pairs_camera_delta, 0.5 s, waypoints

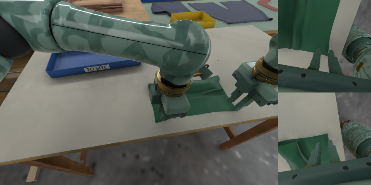R 302 33 383, 1 61 79, 14 78 -61, 19. L 71 61 361, 0 62 78, 14 78 -61, 19. Base. Head -5 52. Camera 354, 0 -62 -79

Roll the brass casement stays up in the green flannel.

R: position x=-1 y=+13 z=+18 rotation rx=+0.1 ry=-0.1 rz=-0.1 | L: position x=+0 y=+14 z=+19 rotation rx=+0.2 ry=+0.1 rz=+0.1
